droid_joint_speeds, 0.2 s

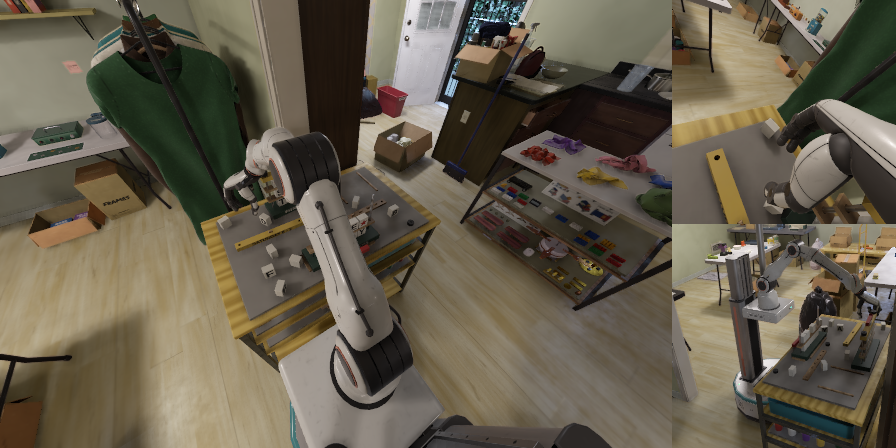R joints 2 37 83 28 44 -74, 765 87 152, -5 4 -100, 82 57 -2, 65, tips 21 23 176, 34 110 178, 9 109 178, -14 57 94, -30 55 84. Torso joints 540. Base. Head -32 49. Camera 9 116 804, 56 -35 -75, -52 -85 0

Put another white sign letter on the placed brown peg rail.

[-0.36, 0.32, -0.43, -0.52, -0.47, 1.35, 0.53, 0.000, 0.000, 0.000, 0.000, 0.000, 0.000, 0.000, 0.000, 0.000, 0.000, 0.000, 0.000, 0.000, 0.000, 0.000, 0.000, 0.000, 0.000, 0.00, 0.00, 0.00]
